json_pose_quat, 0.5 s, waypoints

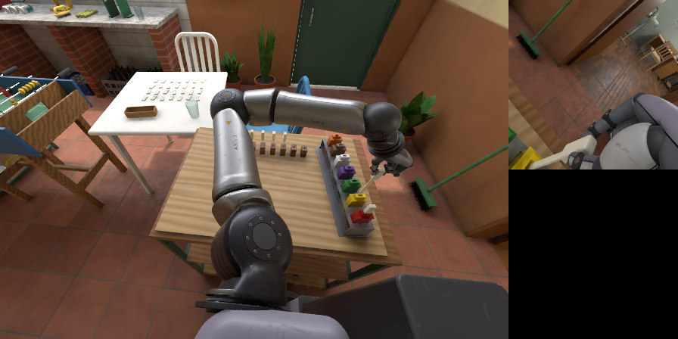R -252 -408 1018, -2 -1 -100, -100 -6 2, 6, tips 14 25 104, 14 50 105, 6 38 53, -9 36 47. Base. Head -85 52. Camera 55 -77 1419, 5 -61 -79, -100 -9 0
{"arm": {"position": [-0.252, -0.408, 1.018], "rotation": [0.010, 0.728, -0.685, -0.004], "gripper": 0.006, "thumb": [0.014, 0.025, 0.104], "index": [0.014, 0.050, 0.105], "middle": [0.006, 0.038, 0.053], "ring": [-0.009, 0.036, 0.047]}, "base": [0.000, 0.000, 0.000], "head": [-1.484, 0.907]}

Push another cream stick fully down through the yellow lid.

{"arm": {"position": [-0.252, -0.408, 0.986], "rotation": [0.020, 0.725, -0.688, -0.016], "gripper": 0.000, "thumb": [0.015, 0.042, 0.099], "index": [0.015, 0.035, 0.099]}}
